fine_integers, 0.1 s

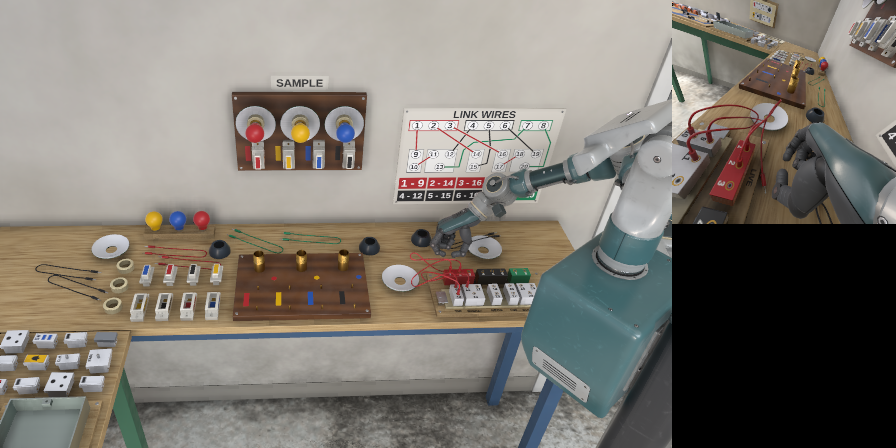R 508 -218 887, -21 26 -94, 70 72 4, 4, tips 18 33 106, 18 61 108, 6 43 74, -10 40 66, -21 39 60. Base. Camera -174 769 1916, 59 -51 -63, -63 -77 3
50842,-21750,88737,-10573,-26237,-2389,406,1763,3318,10645,1824,6120,10798,579,4328,7405,-978,4011,6597,-2102,3885,5970,0,0,0

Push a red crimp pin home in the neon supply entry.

50667,-21703,88563,-10507,-26061,-2458,605,1764,3014,10646,1771,6408,10795,563,4386,7466,-985,4039,6507,-2076,3878,5976,0,-1,-3
